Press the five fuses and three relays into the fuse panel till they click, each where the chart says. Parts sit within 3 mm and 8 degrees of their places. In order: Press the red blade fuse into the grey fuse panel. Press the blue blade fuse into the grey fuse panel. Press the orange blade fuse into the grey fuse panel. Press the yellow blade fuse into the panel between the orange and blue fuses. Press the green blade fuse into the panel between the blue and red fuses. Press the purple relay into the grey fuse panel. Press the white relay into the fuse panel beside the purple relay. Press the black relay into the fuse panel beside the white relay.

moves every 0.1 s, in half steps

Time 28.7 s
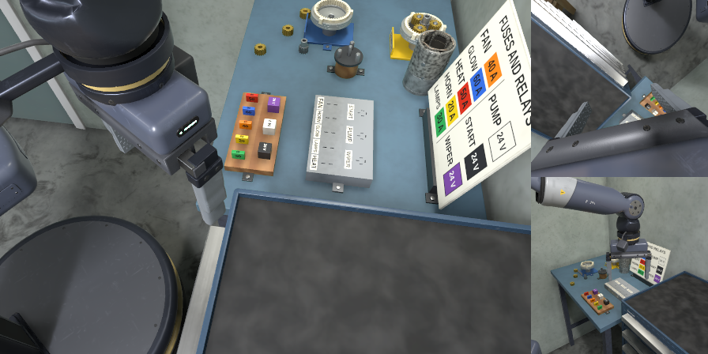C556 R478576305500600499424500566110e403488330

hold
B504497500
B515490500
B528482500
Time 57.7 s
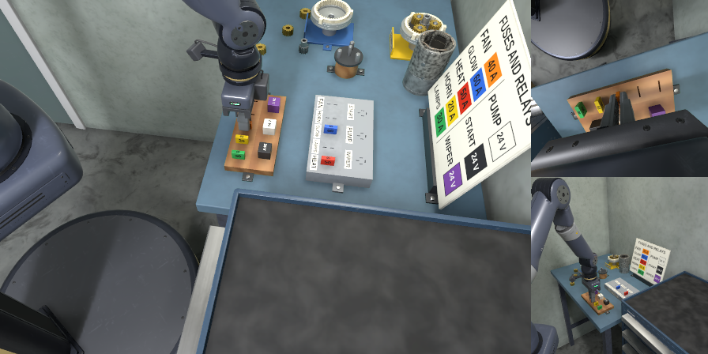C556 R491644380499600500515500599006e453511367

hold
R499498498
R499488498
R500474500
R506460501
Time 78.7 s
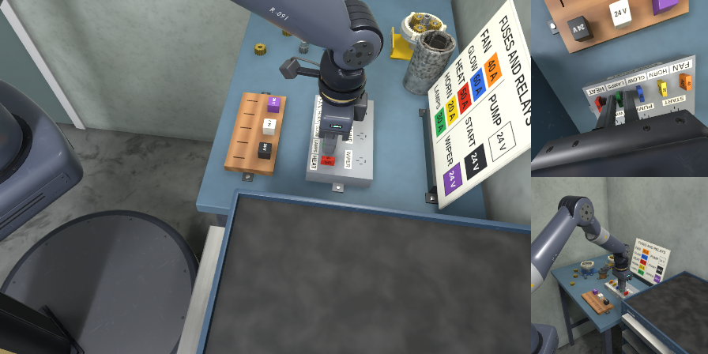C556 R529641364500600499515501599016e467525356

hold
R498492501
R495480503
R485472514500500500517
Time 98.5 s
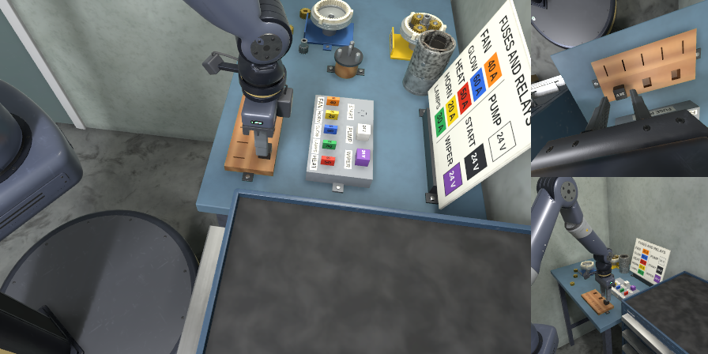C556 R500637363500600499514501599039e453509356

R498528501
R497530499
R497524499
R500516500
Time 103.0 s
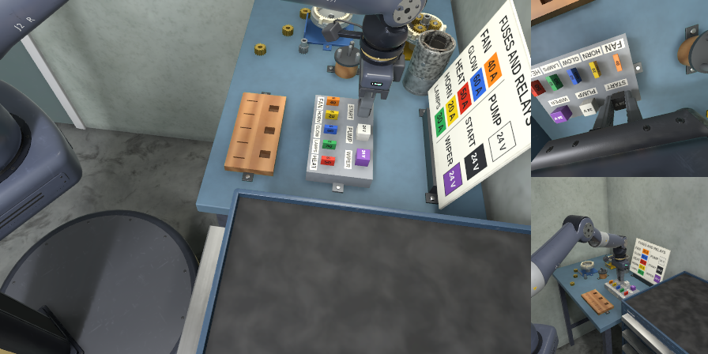C556 R547640385500600499515501599022e474544367

R500524500
R502534499
R503536501
R500500500500500500500
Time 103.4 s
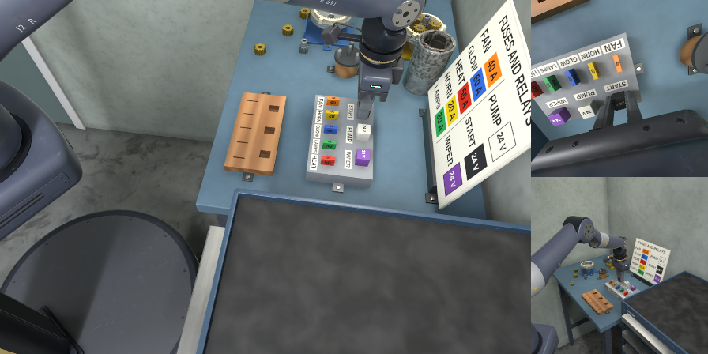C556 R547641385500600499515501599022e474545367

hold
hold
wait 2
R499498498
R496496498
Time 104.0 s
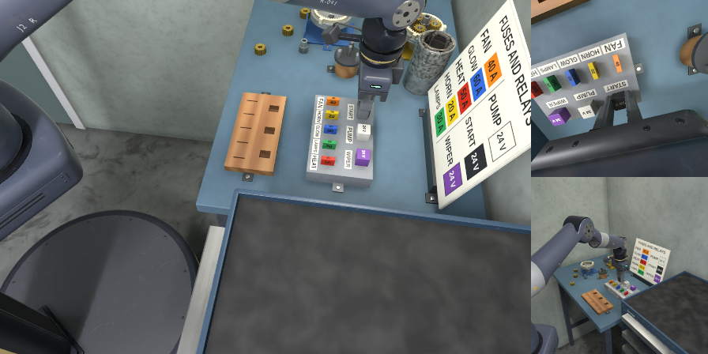C556 R547641385500600499515501599022e474545367

hold
hold
R496494498500500500517
hold
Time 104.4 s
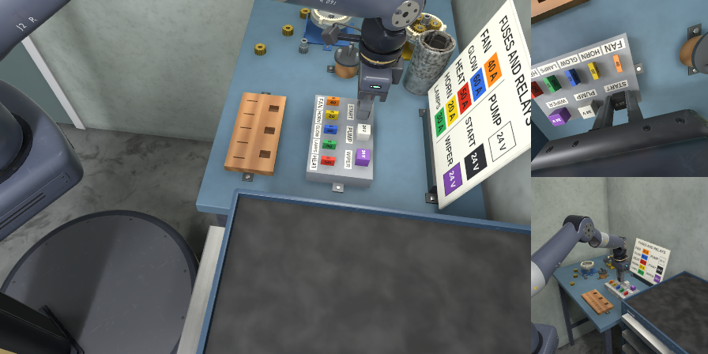C556 R547641385500600499515501599028e474544367

hold
hold
R498498501
R498486501
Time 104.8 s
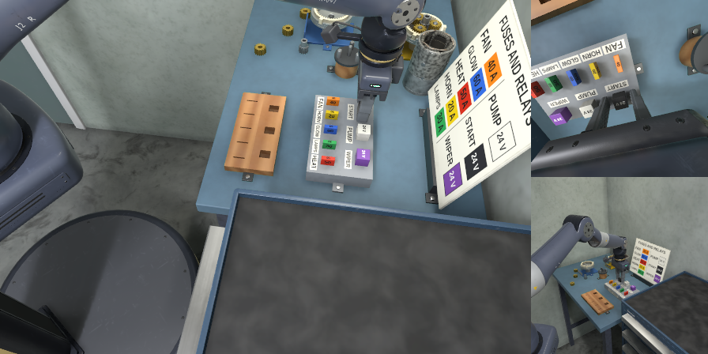C556 R547640385500600499515501599039e474544367

R497470499
R496452498
R490440499
R476432504
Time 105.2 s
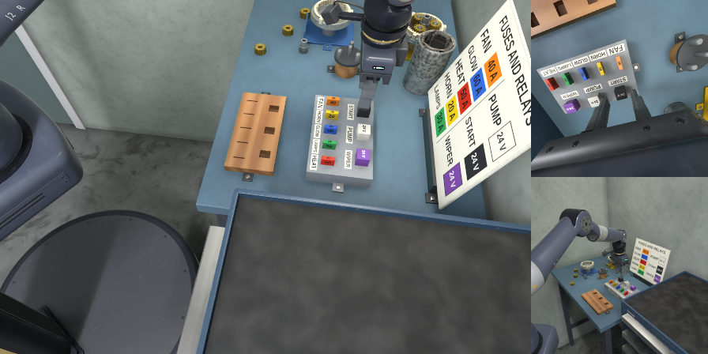C556 R546631385500600499515501599039e471538366

R461432506
R456440505
R457452504
R466468503
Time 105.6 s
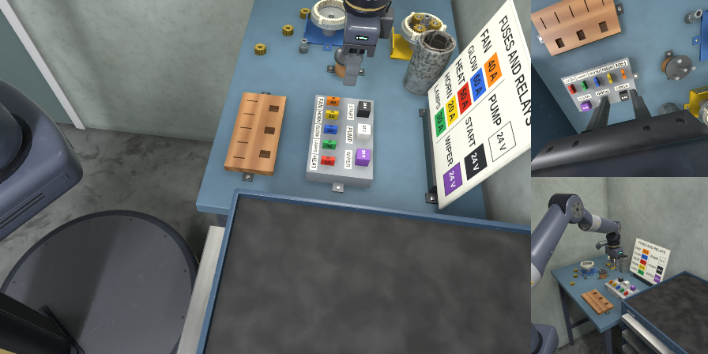C556 R537618386500600499515501599039e464524366

R475478502
R487488502
R496494501
hold
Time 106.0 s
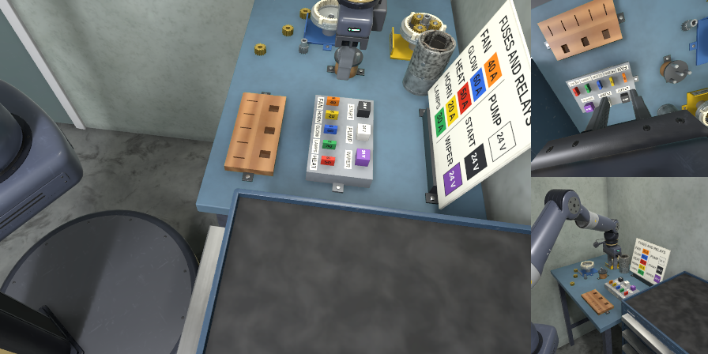C556 R535616387500600499515501599039e461520366

hold
hold
hold
hold
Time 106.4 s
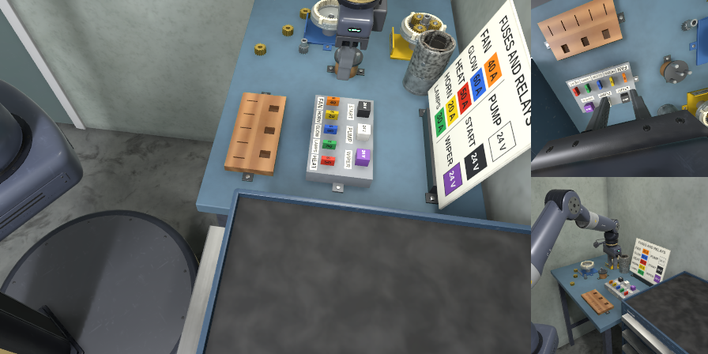C556 R535616387500600499515501599039e461520366

hold
hold
hold
hold
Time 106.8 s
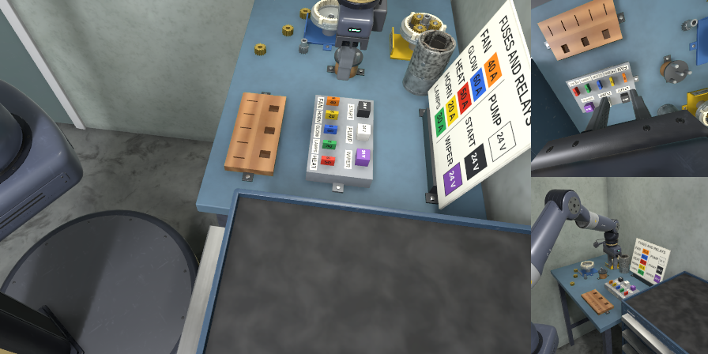C556 R535616387500600499515501599039e461520366

done
